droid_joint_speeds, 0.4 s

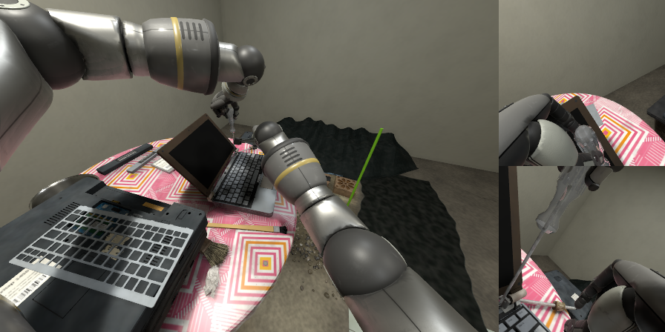R joints 114 -19 -44 47 8 -45 33, 916 237 67, 33 28 -90, 85 34 41, 7, tips 13 25 105, 13 53 106, 6 37 62, -8 34 55, -18 33 50. L joints -11 141 63 88 67 -93 139, 864 303 182, 38 3 -93, -5 -100 -5, 7, tips 18 -24 104, 13 -50 105, 5 -38 52, -9 -36 47, -18 -35 43. Torso joints 4. Camera 413 35 385, 72 32 -61, 40 -91 0

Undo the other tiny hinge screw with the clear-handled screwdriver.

[0.00, 0.00, 0.00, 0.00, 0.00, 0.00, 0.00, 0.91, 0.000, 0.000, 0.000, 0.000, 0.000, 0.000, 0.000, 0.000, 0.000, 0.000, 0.000, 0.000, 0.000, 0.000, 0.000, 0.08, -0.25, -0.04, 0.27, -0.19, 0.44, -0.49, 1.00, -0.003, 0.003, 0.001, 0.000, -0.003, 0.002, 0.000, 0.000, 0.000, 0.000, 0.000, 0.000, 0.000, 0.000, 0.000, 0.000]
